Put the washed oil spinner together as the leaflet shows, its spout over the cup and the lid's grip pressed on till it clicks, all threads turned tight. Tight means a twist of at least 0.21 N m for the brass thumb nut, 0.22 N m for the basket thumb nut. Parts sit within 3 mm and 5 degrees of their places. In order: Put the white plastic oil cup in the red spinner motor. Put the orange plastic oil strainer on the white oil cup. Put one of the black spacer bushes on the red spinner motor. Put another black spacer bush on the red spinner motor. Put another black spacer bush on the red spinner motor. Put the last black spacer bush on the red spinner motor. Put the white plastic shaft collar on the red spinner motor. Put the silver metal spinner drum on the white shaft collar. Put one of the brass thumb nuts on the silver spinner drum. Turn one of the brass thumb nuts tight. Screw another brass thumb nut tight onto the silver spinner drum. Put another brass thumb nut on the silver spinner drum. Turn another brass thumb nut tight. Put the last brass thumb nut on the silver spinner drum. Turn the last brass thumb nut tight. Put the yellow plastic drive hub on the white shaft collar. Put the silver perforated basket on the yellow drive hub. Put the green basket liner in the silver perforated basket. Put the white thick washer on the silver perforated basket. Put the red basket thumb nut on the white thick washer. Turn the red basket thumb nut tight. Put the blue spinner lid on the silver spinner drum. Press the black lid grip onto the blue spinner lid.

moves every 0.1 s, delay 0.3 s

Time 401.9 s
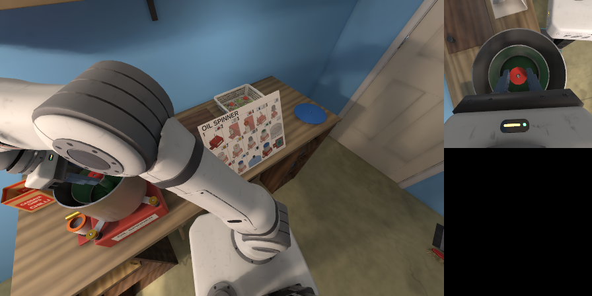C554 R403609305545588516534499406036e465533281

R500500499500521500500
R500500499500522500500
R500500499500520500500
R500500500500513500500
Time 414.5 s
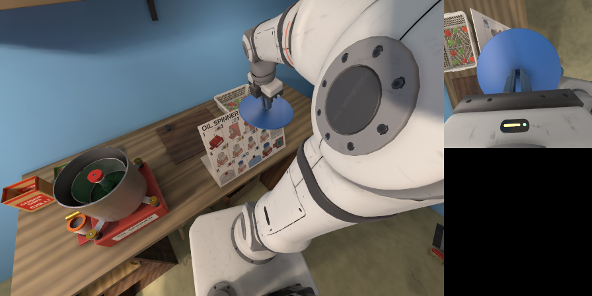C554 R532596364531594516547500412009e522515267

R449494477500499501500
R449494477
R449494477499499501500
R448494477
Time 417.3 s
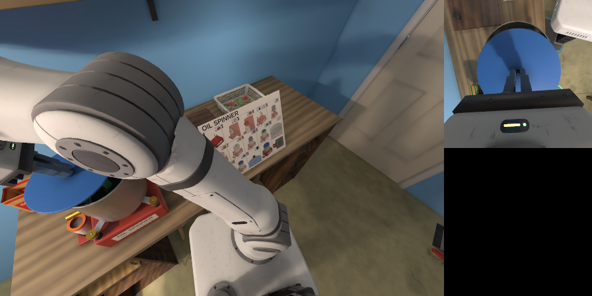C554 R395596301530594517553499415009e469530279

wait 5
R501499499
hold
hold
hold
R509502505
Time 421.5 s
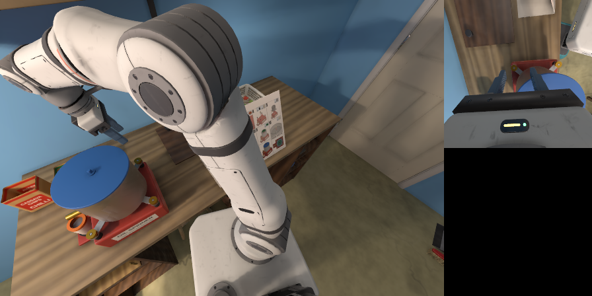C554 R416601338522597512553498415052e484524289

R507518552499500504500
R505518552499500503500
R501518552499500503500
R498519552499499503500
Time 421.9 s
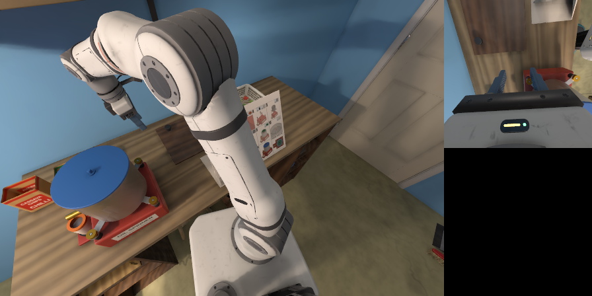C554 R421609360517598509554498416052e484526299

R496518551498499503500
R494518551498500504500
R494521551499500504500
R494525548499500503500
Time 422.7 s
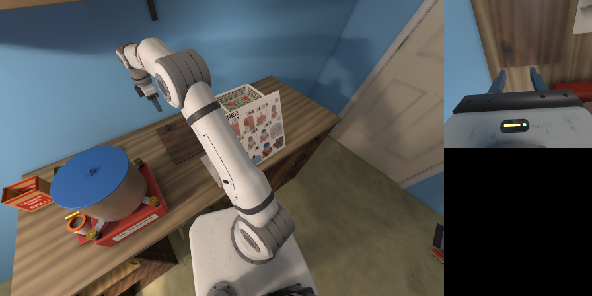C554 R419627404508600504554499416052e473548329

R498550502499499503500
R499542500499499502500
R500528500499500502500
R500513499
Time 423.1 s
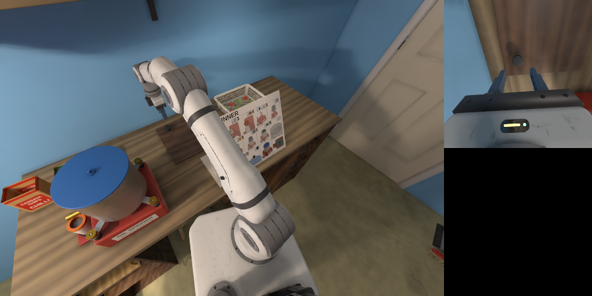C554 R418649411502600501554499416052e471560339

hold
hold
hold
hold
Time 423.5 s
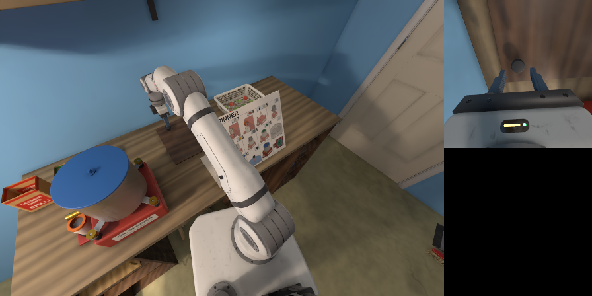C554 R418659411500600499555500416052e469565342

R500512500
R501524500
R501528500
R500521500
R500512499501500500500
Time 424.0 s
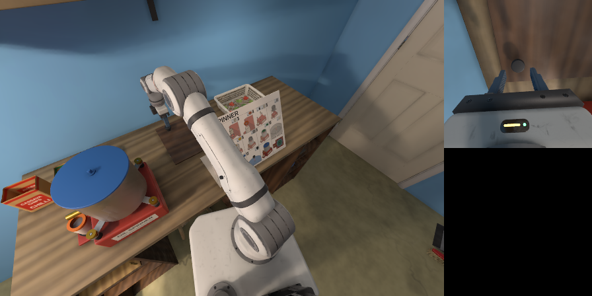C554 R418660411500600500555500416052e469566342

hold
R500499500
hold
hold
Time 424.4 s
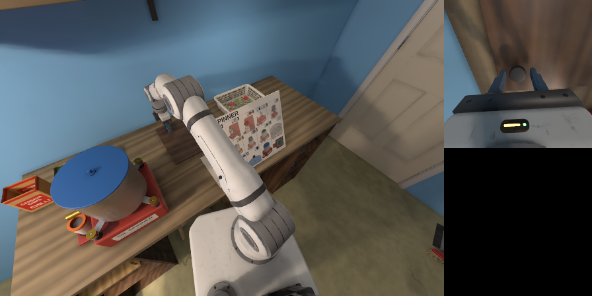C554 R418670411500600500555500416052e468570344

hold
R500500500500500500476
hold
hold
R500499500
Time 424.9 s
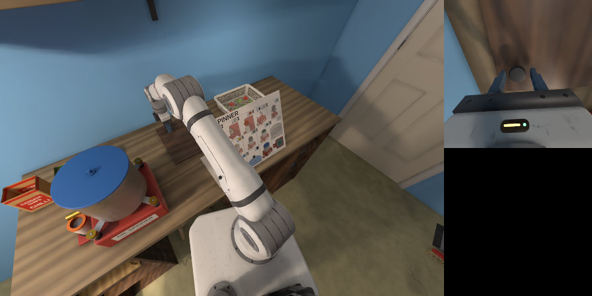C554 R418670411500600500555500416052e468570344

hold
hold
R500491500
R500476500
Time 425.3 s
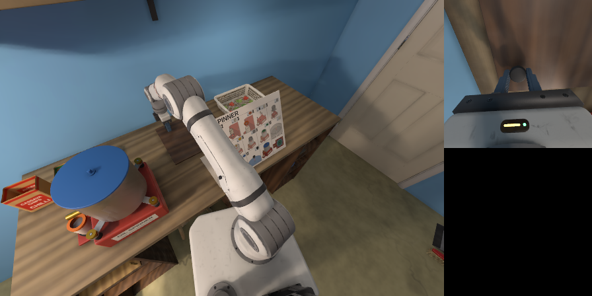C554 R418670411500600500555500416034e468570344

R500461499
R501452499
R501449497
R503448493
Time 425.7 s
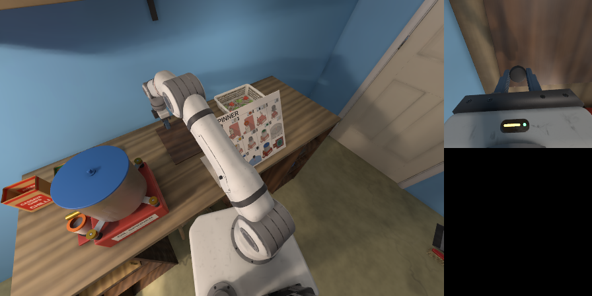C554 R418663411500600500555500416034e469568343

R505451485
R508456475
R511463466
R513470459499501499500
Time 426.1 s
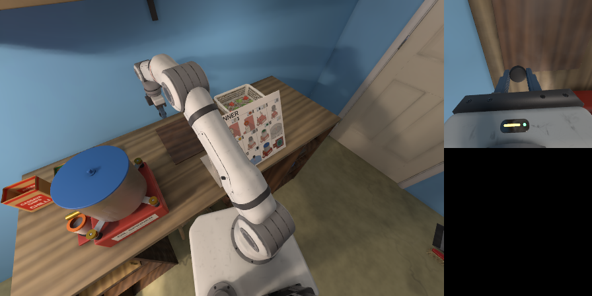C554 R419641409500600500555500416034e472558338

R514476455
R514479454
R513480453
R512480452
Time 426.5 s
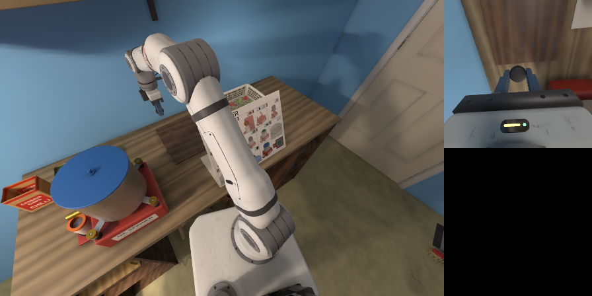C554 R423626394500600500554500416034e478542326

R509480452
R506479452
R502478452
R498478452
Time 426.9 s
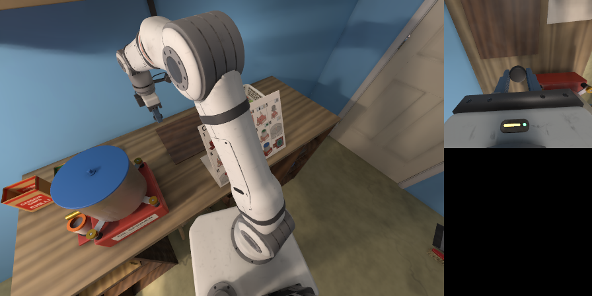C554 R428618373500600500554500416034e487529310

R493479453
R489479453
R485479455
R481479456499501500500
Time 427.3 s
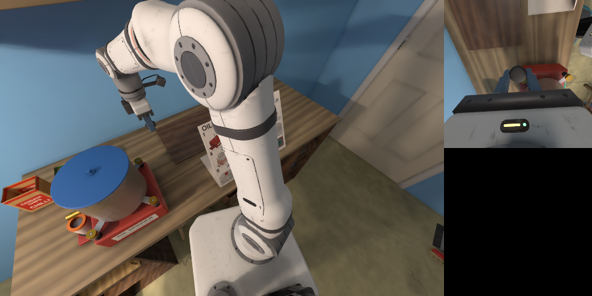C554 R428608352501600500554500416034e495522296

R477479458
R474479459
R472480460
R471481460
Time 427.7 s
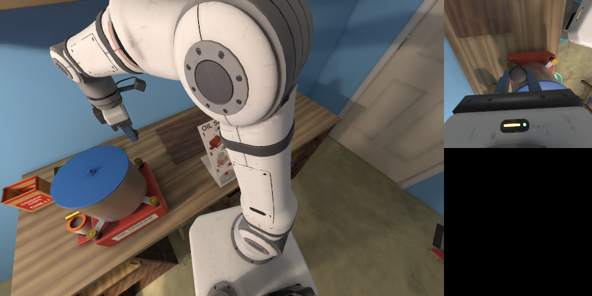C554 R421599333501600500553499415034e498519287

R470484460
R470488460
R474499466
R482513477
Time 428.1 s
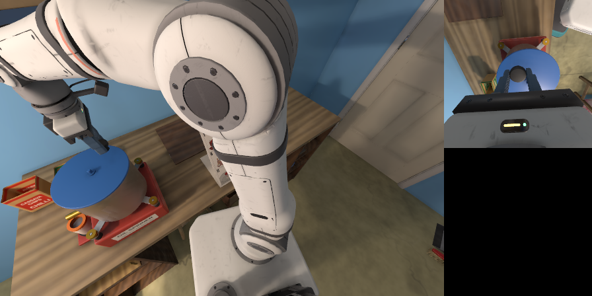C554 R409591316501600500553499415034e495519283

R491516488
R497509496
R500502499
hold
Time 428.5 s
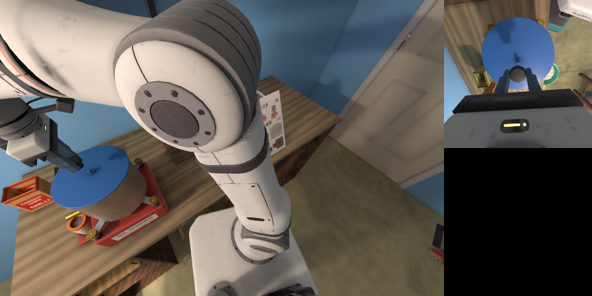C554 R399592303502600500553499415034e488521281

hold
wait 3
R504503503
R508507506
R507508505
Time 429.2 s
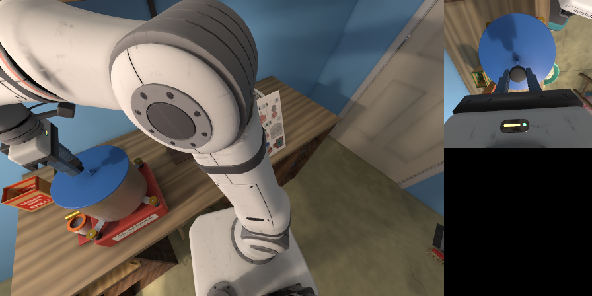C554 R399594303501600499553499415034e488521281

R503507502
R500506501
R500507500
R500508500
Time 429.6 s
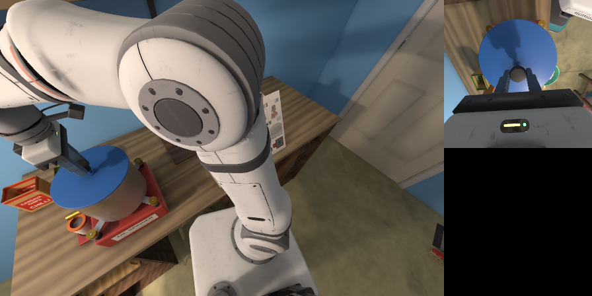C554 R401596304501600499553499415034e489521281

R500508500
R500505500
R500503500
hold
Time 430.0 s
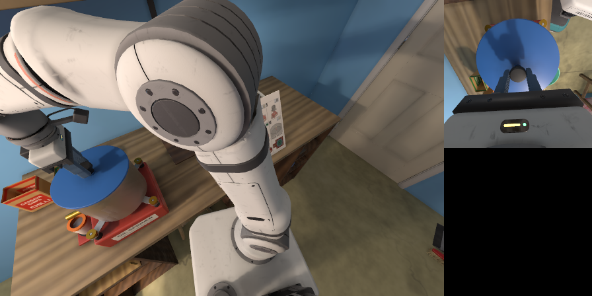C554 R401600304501600499553499415034e488521281

hold
R500505500499500500490
R500508500
R500511500
R500514499
R500516499
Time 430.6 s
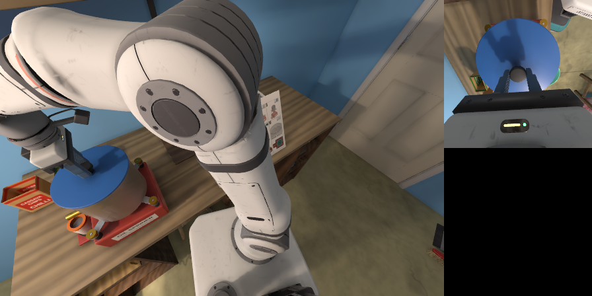C554 R401600304500600499553499415034e488521281

R500518499
hold
hold
hold
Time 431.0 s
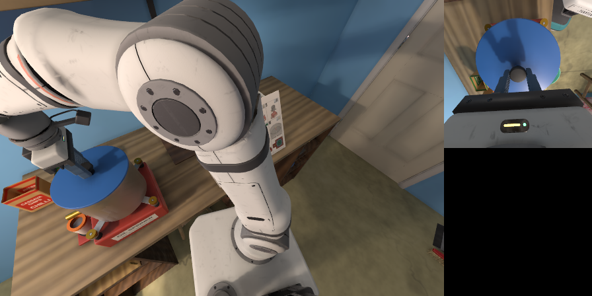C554 R401600305500600499553500415034e488521281

R500511499
R500505499
R500500499
R500496499
R500495500
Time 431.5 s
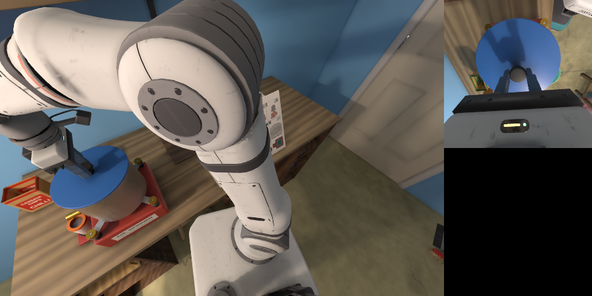C554 R401600305500600500553500415034e489521281

hold
hold
hold
hold
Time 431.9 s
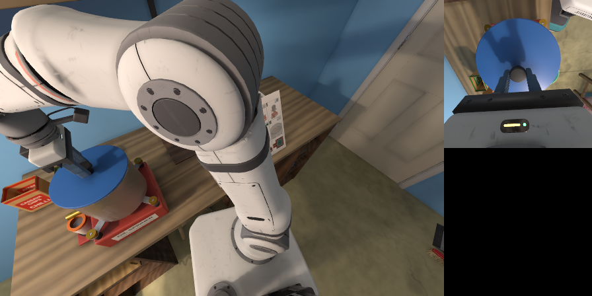C554 R401599304501600499553498415034e489521281

R501501500
R502502500
R502503500
R501503500
R500503500
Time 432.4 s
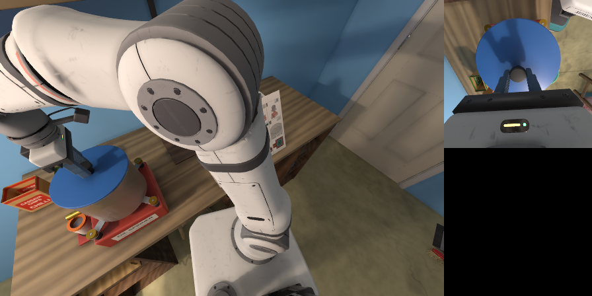C554 R401599304501600499553498415034e489521281

hold
hold
R500501500
R500500500
